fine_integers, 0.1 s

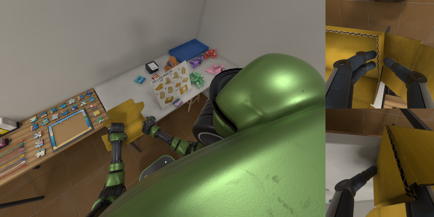R 483 -152 24, 49 16 -86, -24 97 4, 5, tips 0 -12 145, 12 13 145, -12 7 143. L 461 77 53, 9 -17 -98, 3 98 -17, 13, tips 0 16 145, 12 -15 146, -12 -14 146. Base. Camera 86 -40 925, 41 -30 -86, -59 -80 0
48330,-15187,2386,-2949,25933,1425,481,0,-1184,14463,1151,1316,14526,-1152,698,14300,46056,7677,5275,342,30403,-2655,1337,0,1593,14517,1152,-1465,14634,-1151,-1442,14636,0,0,0

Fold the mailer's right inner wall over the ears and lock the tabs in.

48351,-15161,2234,-2949,25869,1384,0,0,762,13497,1151,1133,14611,-1152,-1432,12935,46077,7632,5291,340,30403,-2652,640,0,1193,14517,1151,-1065,14634,-1151,-1042,14636,4,5,2
